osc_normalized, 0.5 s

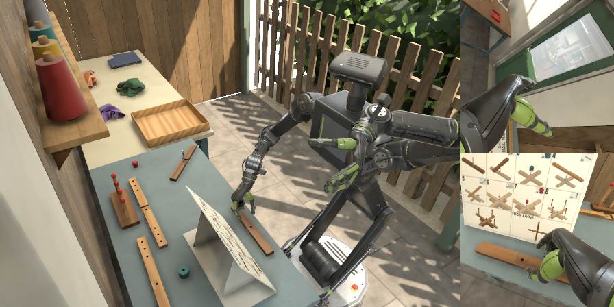R 451 -76 62, 1 54 -84, 100 0 1, 32, tips 15 15 124, 15 79 126, 6 44 74, -10 40 66, -22 39 60. L 487 335 648, 97 -26 -2, -24 -91 33, 96, tips 15 12 123, 21 -106 124, 4 -106 125, -13 -107 122, -28 -104 102. Base. Camera 956 790 1151, -36 -71 -60, -88 47 -2

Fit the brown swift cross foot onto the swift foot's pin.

[-0.011, 0.025, -0.098, 0.000, 0.001, 0.007, 0.33, 0.000, 0.000, 0.000, 0.000, 0.000, 0.000, 0.000, 0.000, 0.000, 0.000, 0.000, 0.000, 0.000, 0.000, 0.000, 0.000, 0.000, 0.000, 0.000, 0.000, 0.000, -1.00, 0.000, 0.000, 0.000, 0.000, 0.000, 0.000, 0.000, 0.000, 0.000, 0.000, 0.000, 0.000, 0.000, 0.000, 0.000, 0.000, 0.000, 0.000]
